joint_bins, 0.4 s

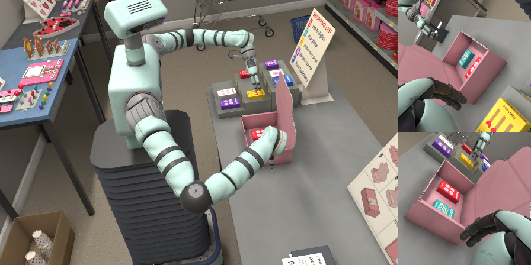R joints 32 67 -24 108 114 -76 -13, 451 -256 937, 1 3 -100, 39 92 3, 54, tips 12 6 105, 18 72 106, 3 72 106. L joints 47 65 -38 99 121 -76 -40, 494 231 940, 20 0 -98, -1 100 0, 70, tips 13 2 104, 17 -80 105, 4 -80 105. Torso joints 263. Base. Camera 211 -1153 1832, 0 78 -63, 99 -10 -12

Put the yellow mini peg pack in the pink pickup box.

128 128 128 128 128 128 128 171 128 128 128 128 128 128 128 128 128 119 120 127 123 115 137 118 221 128 128 128 128 128 128 128 128 128 128 128 128 128
